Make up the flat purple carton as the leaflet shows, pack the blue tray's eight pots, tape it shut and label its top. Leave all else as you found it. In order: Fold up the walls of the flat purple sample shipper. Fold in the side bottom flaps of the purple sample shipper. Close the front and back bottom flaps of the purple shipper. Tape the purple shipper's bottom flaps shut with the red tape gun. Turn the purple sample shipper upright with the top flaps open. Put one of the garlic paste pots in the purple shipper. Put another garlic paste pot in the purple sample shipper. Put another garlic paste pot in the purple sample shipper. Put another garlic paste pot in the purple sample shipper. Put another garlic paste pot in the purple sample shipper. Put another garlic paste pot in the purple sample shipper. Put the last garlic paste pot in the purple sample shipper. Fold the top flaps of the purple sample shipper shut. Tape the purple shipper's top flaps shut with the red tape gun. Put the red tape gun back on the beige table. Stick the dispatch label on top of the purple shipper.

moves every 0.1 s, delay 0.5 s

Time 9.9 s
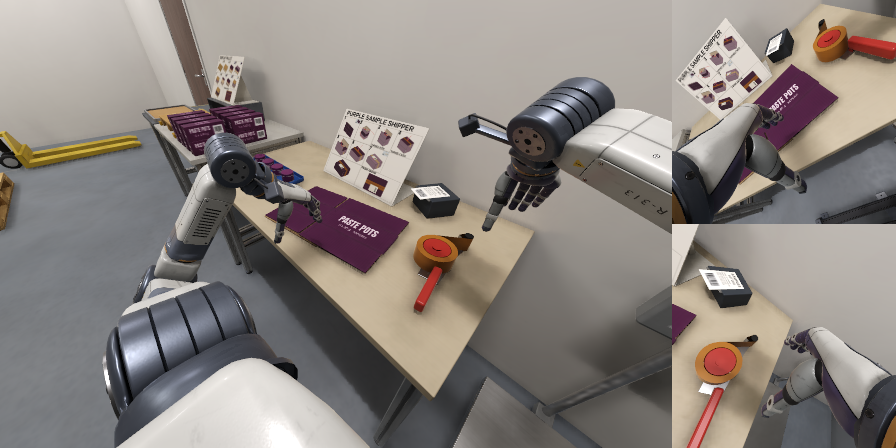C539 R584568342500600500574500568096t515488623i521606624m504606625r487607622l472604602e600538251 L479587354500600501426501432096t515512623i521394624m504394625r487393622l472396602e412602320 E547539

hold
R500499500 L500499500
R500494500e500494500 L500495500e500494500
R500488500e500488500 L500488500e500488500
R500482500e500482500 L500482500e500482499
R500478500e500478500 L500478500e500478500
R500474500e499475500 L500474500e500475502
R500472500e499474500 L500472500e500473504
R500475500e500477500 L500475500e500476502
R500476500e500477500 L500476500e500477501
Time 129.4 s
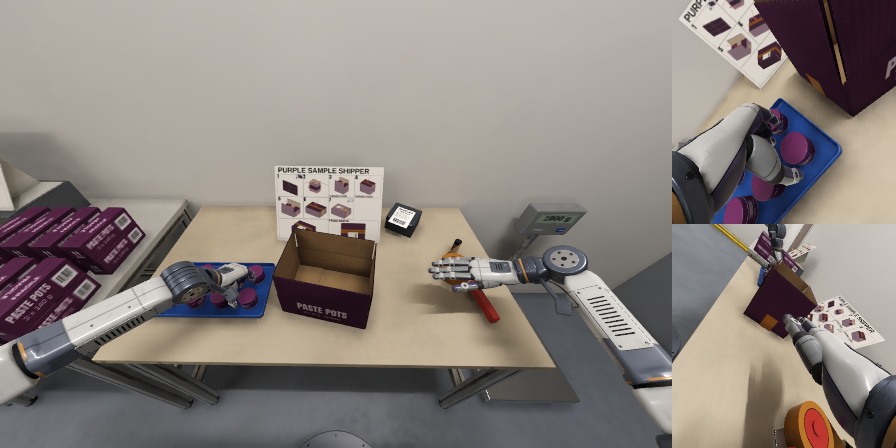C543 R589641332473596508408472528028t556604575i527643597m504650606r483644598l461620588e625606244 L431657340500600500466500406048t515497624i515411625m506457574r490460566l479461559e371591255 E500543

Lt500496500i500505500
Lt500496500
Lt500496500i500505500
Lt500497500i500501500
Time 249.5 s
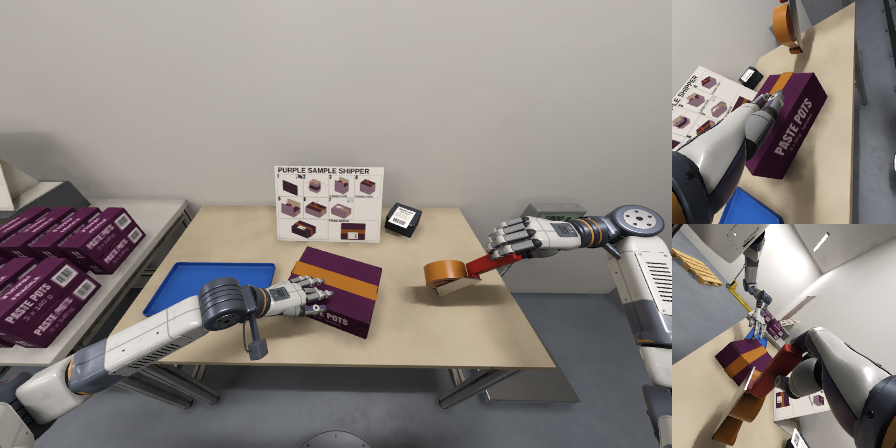C543 R596602332444581516417446485018t515531625i520564624m503564624r487561622l472563609e625602256 L476640315508599507418510444018t555397574i526356597m506370621r482355597l460377585e381606259 E500543

R515538495519499497500 L466495528499517502500
R509544486520501505500 L473496522500513502500
R505545483518503508500 L483498514500509502500
R503543484515503509500t506532486m501486494 L491500507t501500500
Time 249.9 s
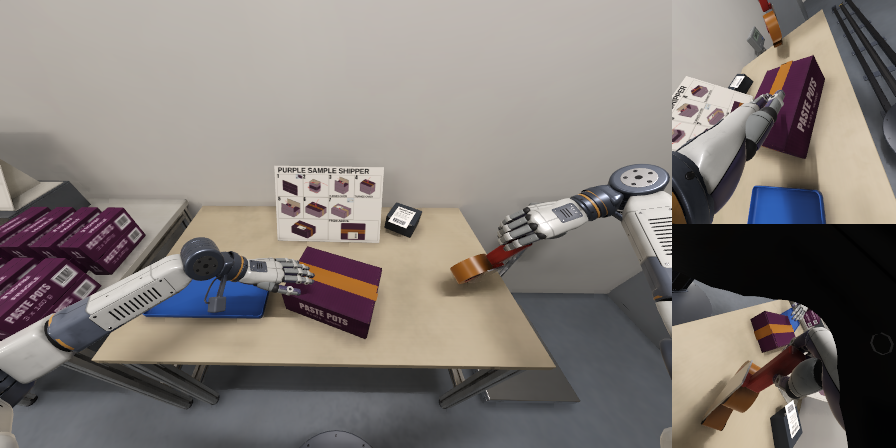C543 R611604342474593527408485464017t515532624i520564624m503565625r487561622l472563609e629587267 L459638329503600502405504469029t556396574i526357597m504348603r482355597l460377585e376594265 E500543

R503542487512503508500 L498501502
R502541489510502508500t515531487i500484495m501482493 Lt501501500
R502541490508502507500e489521483 Lt499500500
R501543490507502507500t519532486i499486495 Lt498499500
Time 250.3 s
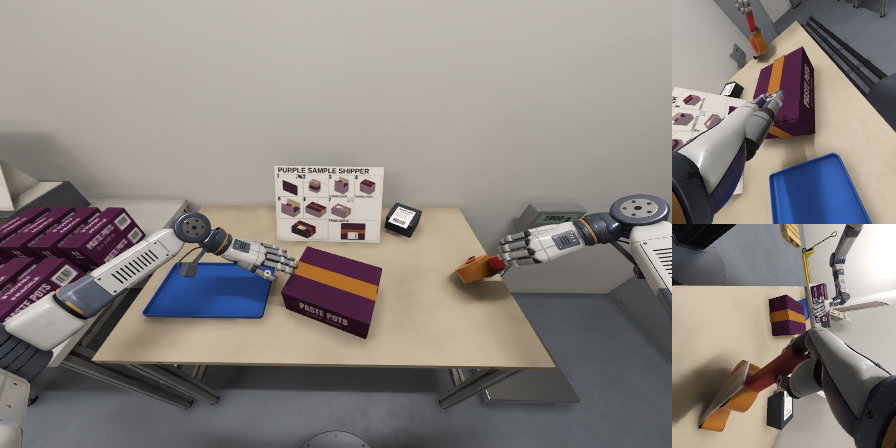C543 R616619341477584550408497461018t510533623i520564624m503568625r487561622l472563609e631591256 L446636340501600501400501490029t556396574i526357597m505347602r482355597l460377585e378591272 E500543

R501539492507502506500
R501533493506501505500 Lt499500500
R500528495504500504500i499484494m501487495 Lt499500500
R500526497502500504500
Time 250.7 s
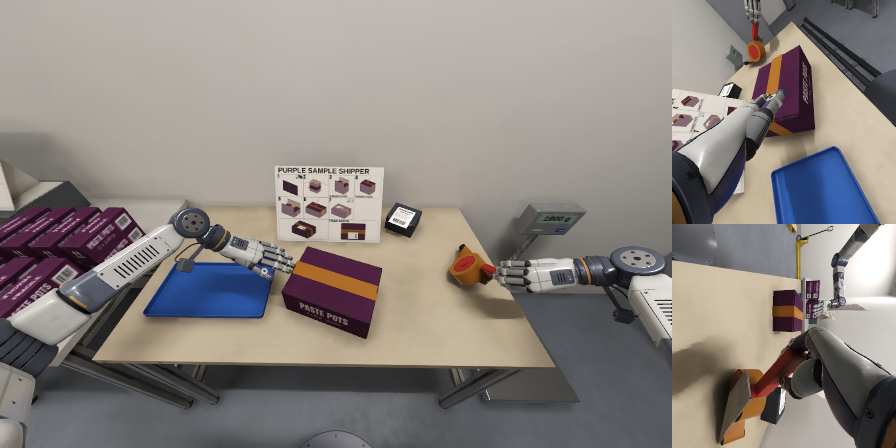C543 R618634337471570565407495464017t506533623i521562624m503568625r487561622l472563609e629600242 L445636342500600500400500493030t558397574i526357597m505347602r482355597l460377585e379591273 E500543

R500525498502501504500
R500524499502501503500i497481493m501491497 Lt501500500
R500524498503500503500
R500524498503500503500
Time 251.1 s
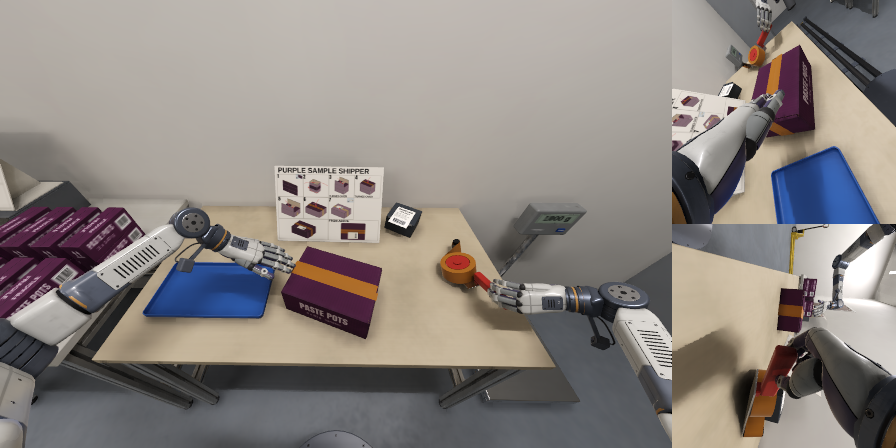C543 R618649334468560573406492466017t511532624i522563625m503566624r487561622l472563609e624609238 L445636342500600500400500492029t555396574i526357597m505347602r482355597l460377585e379591273 E500543

R500519499502501501500t502516495i500489497m501496499
Rt498500500i501500500m500501501
R500506500t499498500i501502500m500503501r500502500l500502500
Rt499497500i501504500m500505501r500505500l500505500
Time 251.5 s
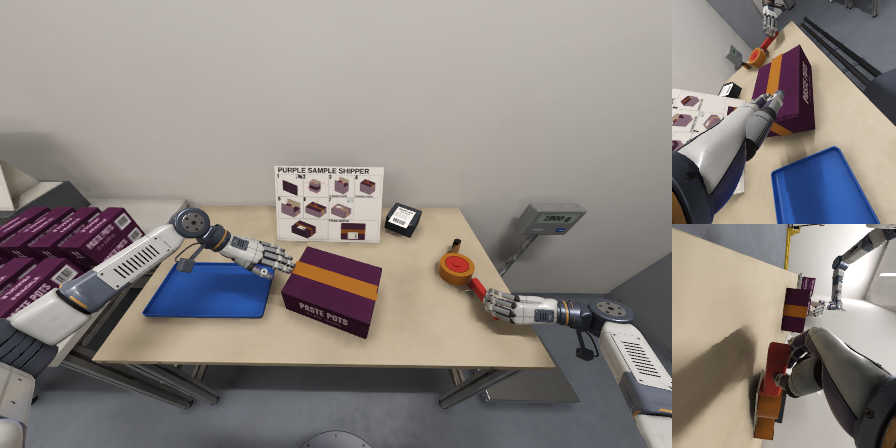C543 R618659333466555576407489466015t516534624i522566626m503563623r487561622l472563609e619613239 L445636342500600500400500492029t556396574i526357597m505347602r482355597l460377585e379591273 E500543

Rt499487500i500509500m500512502r500510500l499513500
Rt499484499i500509499m501514501r500510500l500512500
Rt499489500i499504500m501509501r500510500l501509500
Rt499496500i499500500m501500501
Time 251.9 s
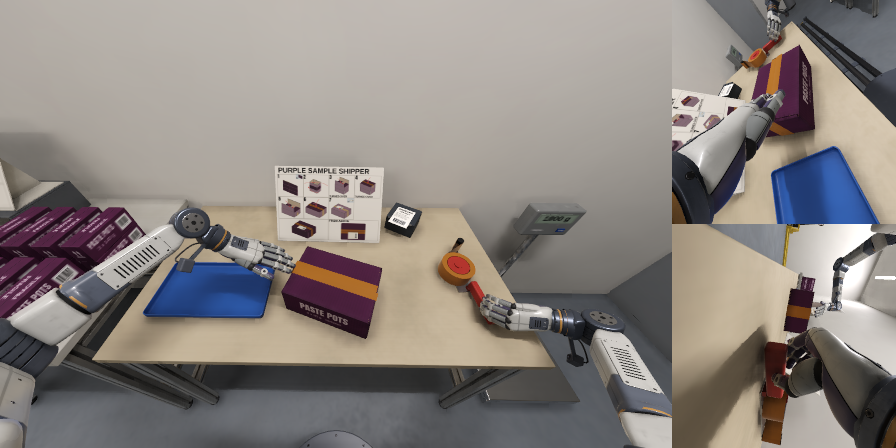C543 R618664332465552578407488466018t517532624i522567626m503563623r487561622l472563609e617616241 L445636342500600500400500492029t556396574i526357597m505347602r482355597l460377585e379591274 E500543

Rt500501500r500503500
hold
Rt500501500
hold
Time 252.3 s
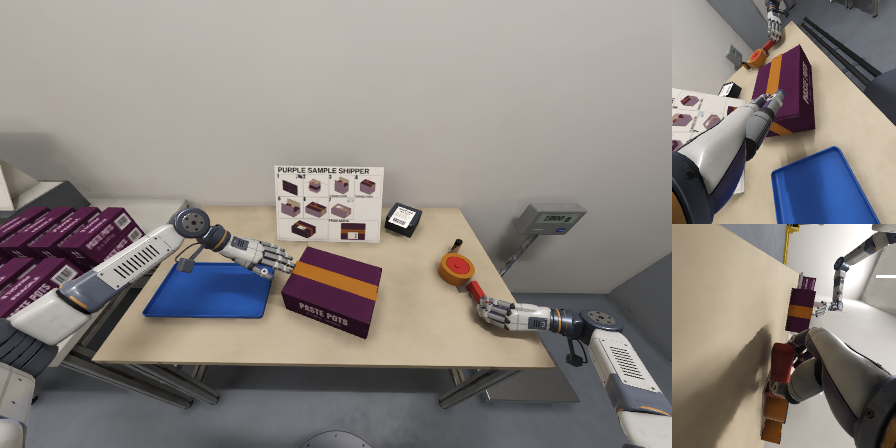C543 R618665332465553578407488467042t516519624i522576625m503577625r487572622l472576609e617616241 L445636341500600500400500492029t556396574i526357597m505347602r482355597l460377585e379591273 E500543

R500493499t500488501i500512500m500512500r500512500l500511500
R501481498t500484501i500515500m500516500r500515500l500515499e508493490
R501469497t500487500
R501461496
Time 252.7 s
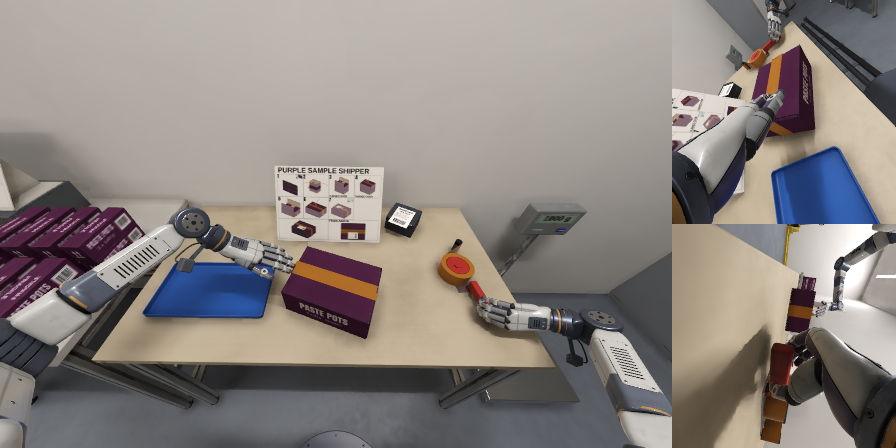C543 R618665332466553578406488467042t515518624i521575626m504575626r487576622l473578609e617616241 L445636341500600500400500492029t556396574i526357597m505347602r482355597l460377585e379591273 E500543

R500460495
R500461496r500501500
R500471497
R500486499
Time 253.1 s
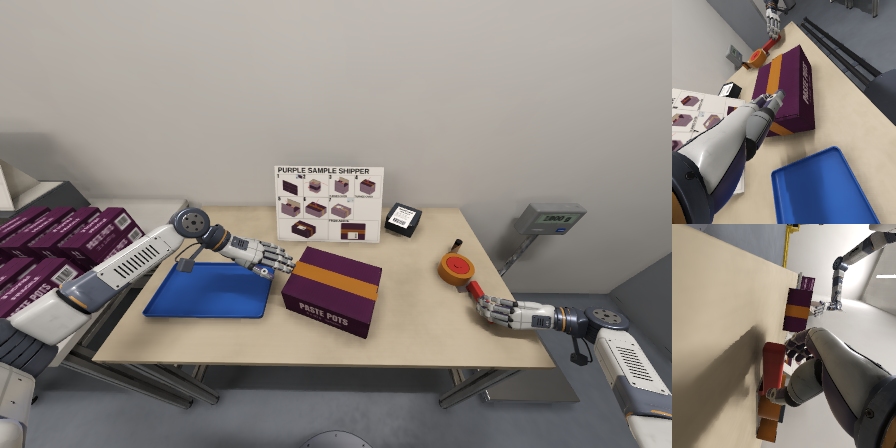C543 R619660332466553578406488467066t515506625i521588626m504588626r487588622l472591609e618615239 L445636341500600500400500492029t556396574i526357597m505347602r482355597l460377585e379591273 E500543

hold
hold
R493498510499505506500t500506500i500495500m500494500r500495500l500495501
R484495521498512513500t500512500i500489500m500488500r500488500l500488501
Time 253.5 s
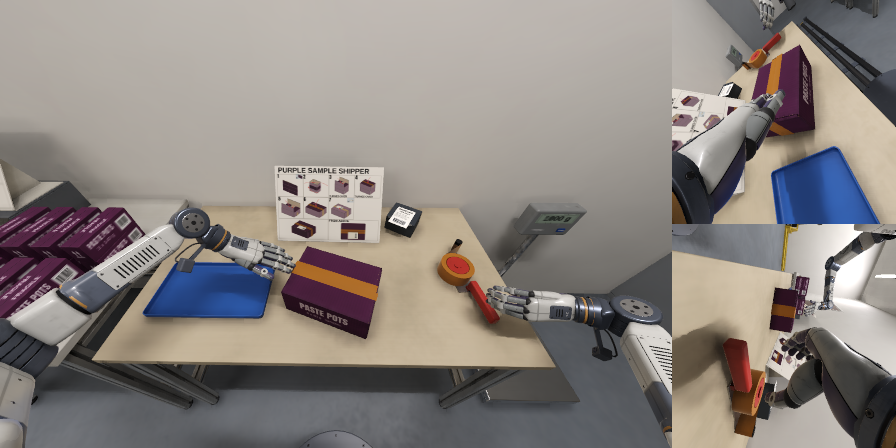C543 R619644330466553578406489467072t515503624i521590626m504591626r487591622l473591609e622611233 L445636342500600500400500492029t556396574i526357597m505347602r482355597l460377585e379591273 E500543

R475492532498518520500t500512500i500489500m500488500r500488500e481521504
R471489538498522525500t500511500i500489500m500488500r500488500l499494499e475525504
R468488542497524527500t500510500i500489500r500490500l499493499
R466488545497526529500t500508500i500494500m500494500r500495500l500498499
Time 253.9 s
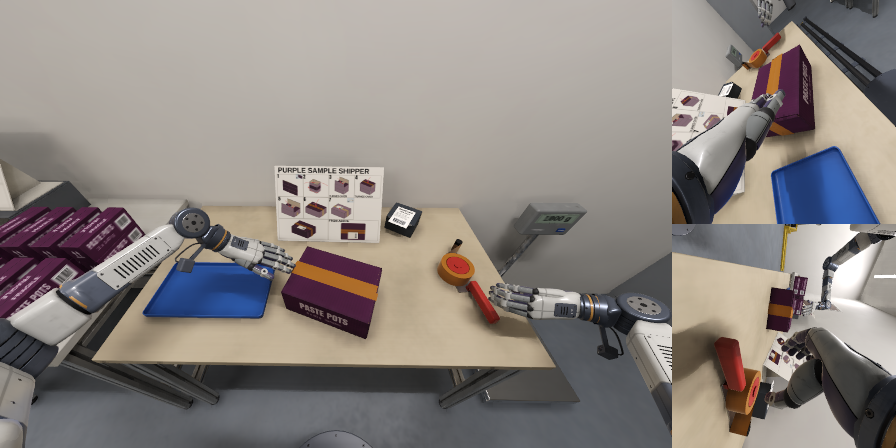C543 R618642330466553578406488467072t515503624i521590626m504591626r487591622l473591609e623610232 L445636342500600500400500492029t556396574i526357597m505347602r482355597l460377585e379591273 E500543

R465489545497526529500t500503500i500496500m500496500r500496500l500496500
R464491545497526529500i500497500m500498500l500498500
R465492545497525526500t500506499i500495499m500497499e456524513
R466495544498523524500t500501500i500500499m500499500e458519517
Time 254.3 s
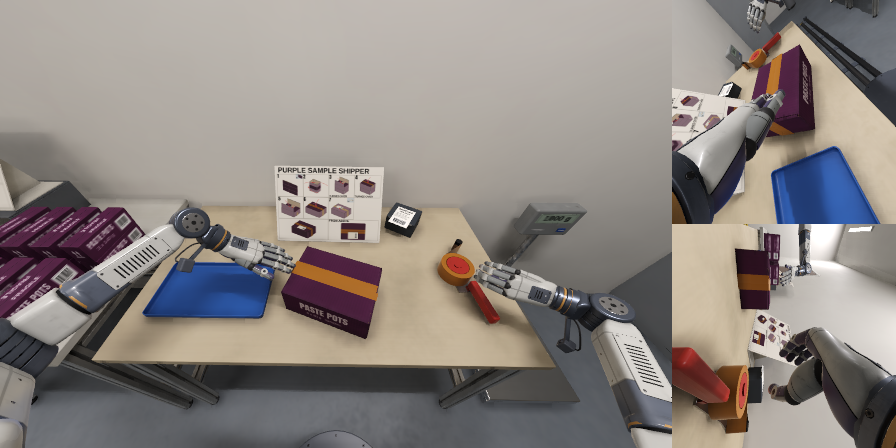C543 R609638343472547584409460492043t515517625i521576626m504575626r487576622l473578610e616617233 L445636342500600500400500492029t556396574i526357597m505347602r482355597l460377585e379591273 E500543

R469498542499519519500i500502500e460515523
R470501540499515515500
R470504540498513513500
R470505540498512513500
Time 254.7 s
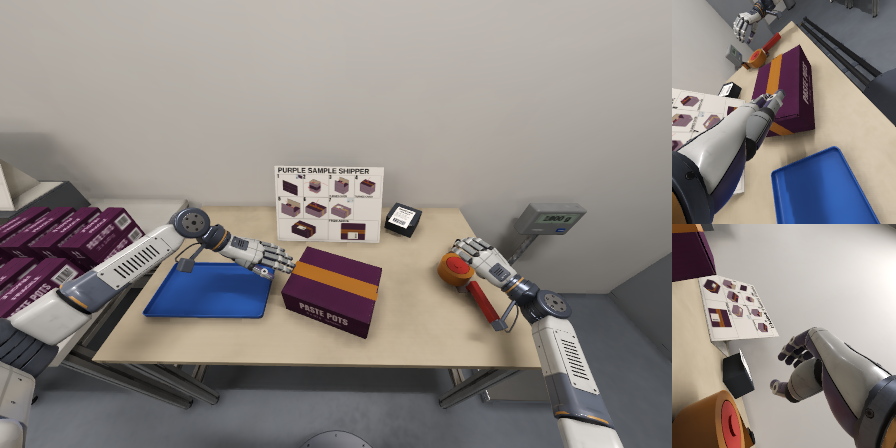C543 R595634362485543589435428524032t515522625i521569626m504571626r487571622l472573609e600629237 L445636342500600500400500492029t556396574i526357597m505347602r482355597l460377585e379591273 E500543

R470506540499512513500
R470507540499513513500
R471507539499512513500e442491537
R472506537498511512500e448485536
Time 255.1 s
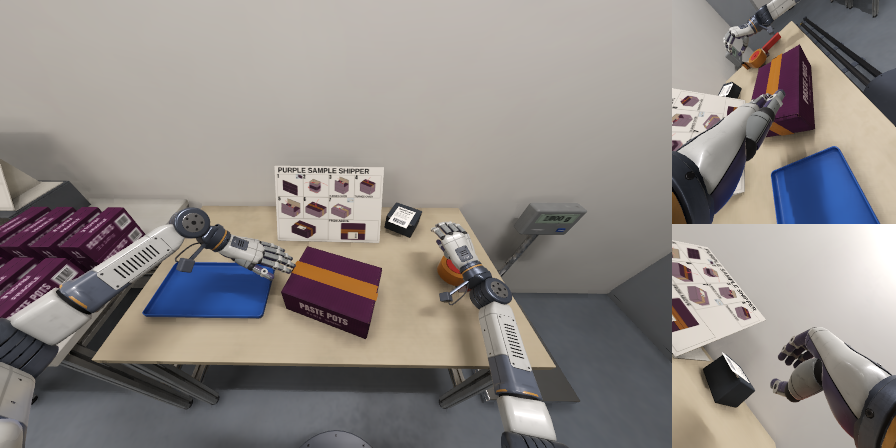C543 R583633379496543590463415539031t515524625i521570625m504570626r487570622l472573609e584635246 L445636342500600500400500492029t556396574i526357597m505347602r482355597l460377585e379591273 E500543

R478505530498510509500e457483531
R482504523499508507500e465484525
R490503512499504504500e481490514
Re493496505
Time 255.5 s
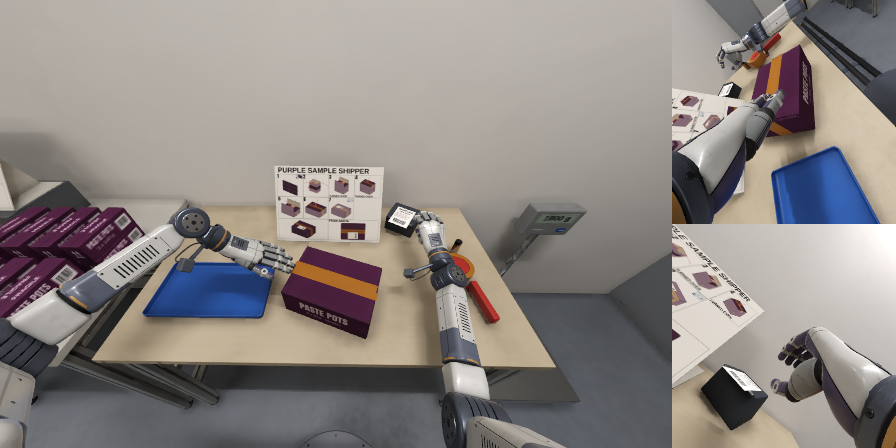C543 R572636395503545589487411545031t515524625i521570625m504570626r487570622l472573609e563636260 L445636342500600500400500492029t556396574i526357597m505347602r482355597l460377585e379591273 E500543

R501500500
hold
hold
hold
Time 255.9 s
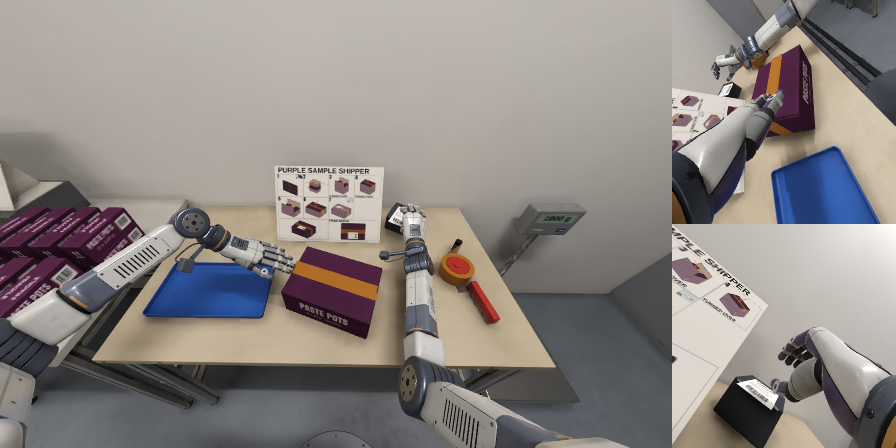C543 R563638407508547588503412546031t515524625i521570625m504570626r487570622l472573609e546630273 L445636342500600500400500492029t556396574i526357597m505347602r482355597l460377585e379591273 E500543

hold
R500499499
hold
hold
hold
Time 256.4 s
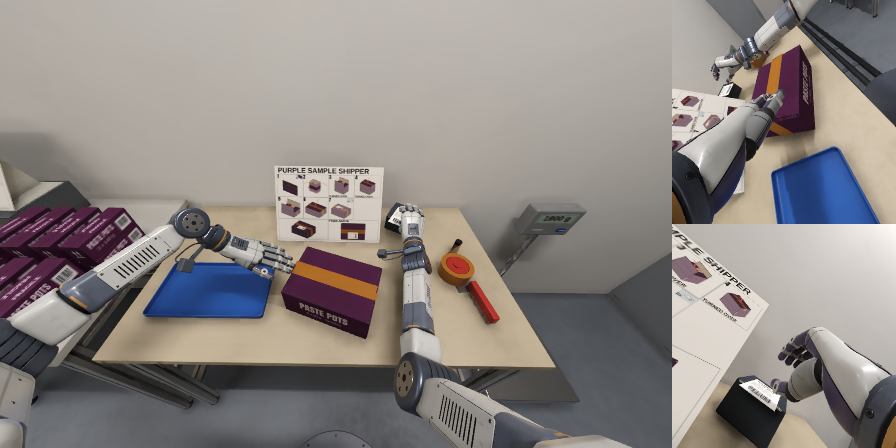C543 R563638407508547588504412547031t515524625i521570625m504570626r487570622l472573609e544629274 L445636342500600500400500492029t556396574i526357597m505347602r482355597l460377585e379591273 E500543

R500513501t500501500i500499500m500499500r500499500l500498500e499498503
R500525502t500506499i500497499m500498499e500497507
R500531502t500501500i500499500m500499500e503496508
R500529503t500503500i500497500m500497500r500497500l500497500e508496510
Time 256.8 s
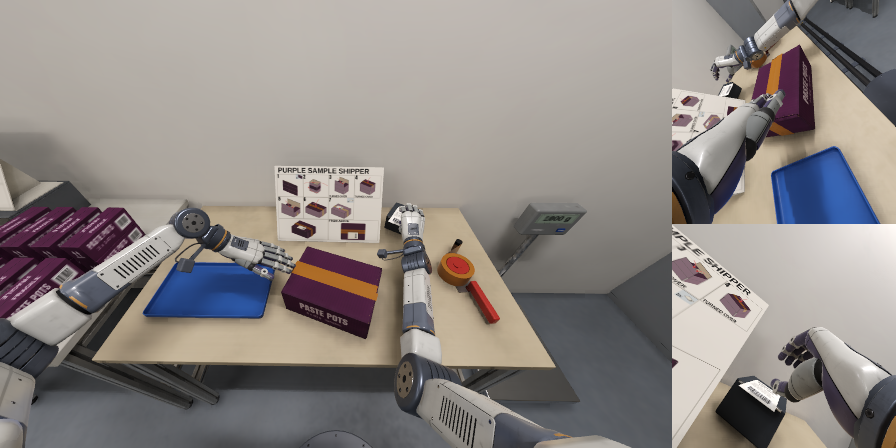C543 R563638407508547588504412547031t515524625i521570625m504570626r487570622l472573609e544629274 L445636342500600500400500492029t556396574i526357597m505347602r482355597l460377585e379591273 E500543

R502523507t500503500i500499500m500499500e511493513
R502514512t500502500i500497500m500498500e513491518
R501506516t500504499e513488520
R501504516t500499500i500501500m499500500e512488520
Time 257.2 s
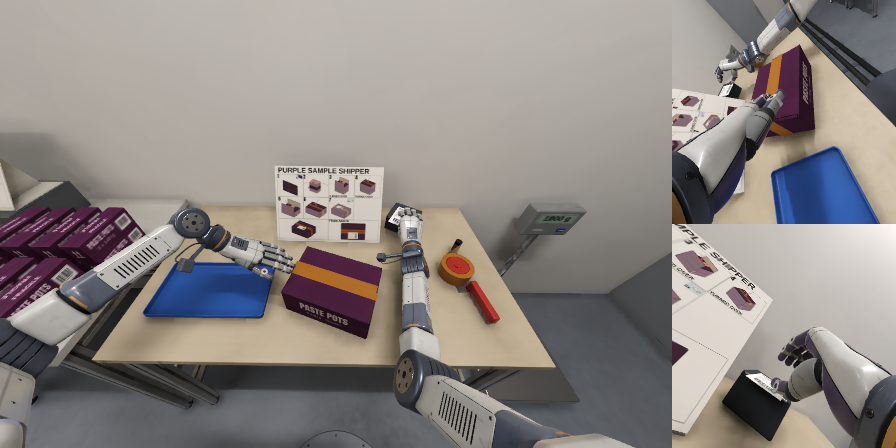C543 R563644407508547588504412547027t515526624i521568625m504568625r487570622l472571609e544628275 L445636342500600500400500492029t556396574i526357597m505347602r482355597l460377585e379591273 E500543

R501501510i499500500m500499500
R501500504i500499500
Ri500499500
Rt500504500i500495500m500495500r500494500l500495500
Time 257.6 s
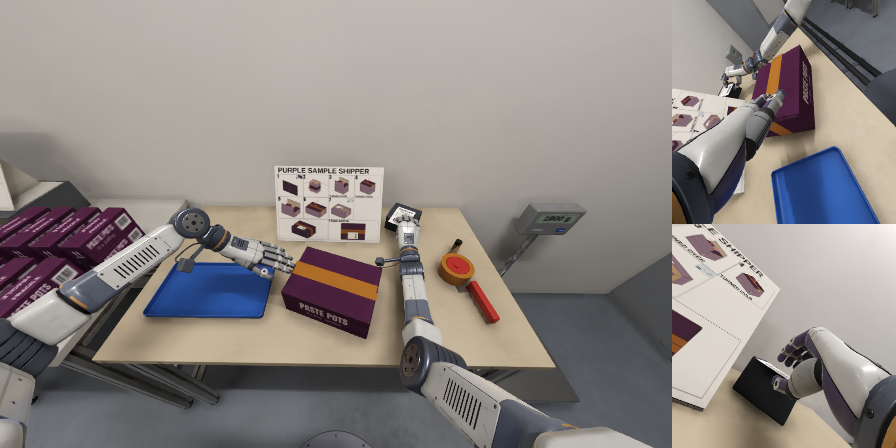C543 R563652411508547588504412547023t515529624i521566625m504566625r487567622l472568609e547625280 L445636342500600500400500492029t556396574i526357597m505347602r482355597l460377585e379591273 E500543

hold
Rt500504500i500495500m500495500r500494500l500495500
Rt500504500i500495500m500495500r500494500l500495500
Ri500495500m500495500r500494500l500495500
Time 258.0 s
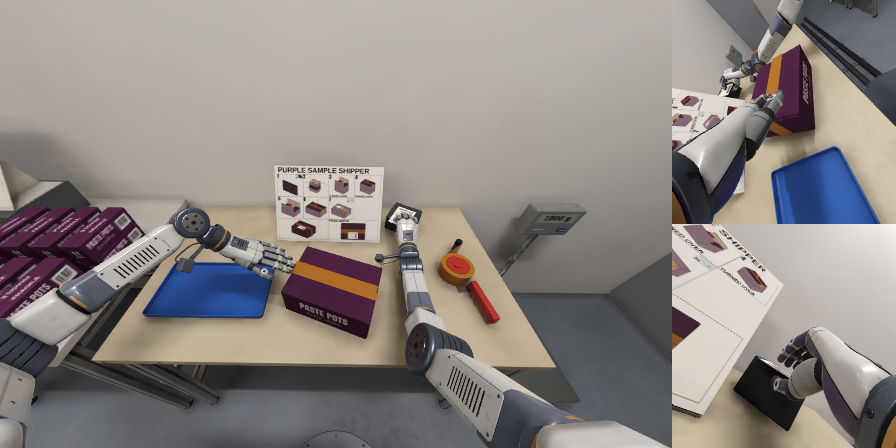C543 R564653414508547588504412547022t515528624i521566625m504565625r487567622l472568609e551622286 L445636341500600500400500492029t556396574i526357597m505347602r482355597l460377585e379591273 E500543

Rt500504500i500495500m500495500r500494500l500494500
Rt500504500i500495500m500495500r500494500l501494500
Rt500504500i500495500m500495500l501495500
Rt499504500i500495500m500496500
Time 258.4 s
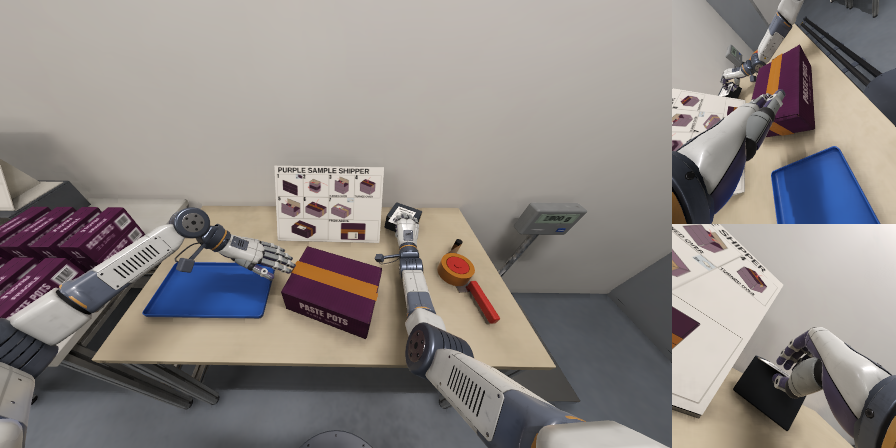C543 R564653414508547588504412547013t515532624i521560625m504560625r487560622l472563609e551622286 L445636342500600500400500492029t556396574i526357597m505347602r482355597l460377585e379591273 E500543

Rt500505500i500499500m500499500
Rt500503499i500497499m500498499r500496499l500495500
Rt501509497i500494498m500496498
Rt501514494i500493497m500495497
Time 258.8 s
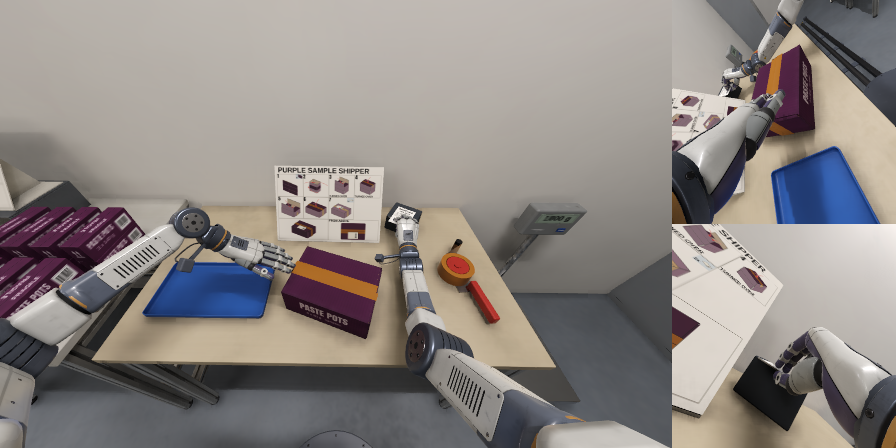C543 R564653414508547588504412547002t516537624i521554626m504554626r487552622l472555609e551622286 L445636342500600500400500492029t556396574i526357597m505347602r482355597l460377585e379591273 E500543

Rt502517494i499494497 L500500500
Ri499493497r501498499
Rt501514495
hold
